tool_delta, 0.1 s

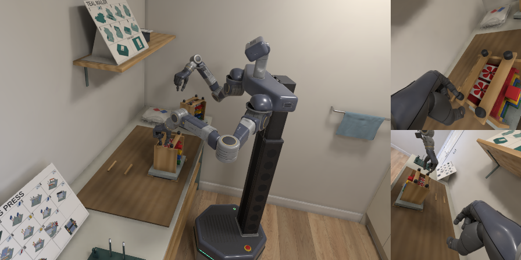R -39 668 1765, -16 97 -21, -59 -26 -76, 18, tips 15 24 124, 15 70 126, 7 44 74, -10 40 66, -21 39 59. L -101 786 1279, -3 100 3, 74 4 -67, 15, tips 15 -24 124, 16 -66 124, 6 -43 74, -10 -40 66, -22 -39 60. Base. Camera 1024, 5 48 88, 100 -9 0

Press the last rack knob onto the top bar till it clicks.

R499501500500500500499t500500500i500500500m500500500l499500499 L499506526495500500504t500500500i499491503m500500500r500500500l500500500 B500500500
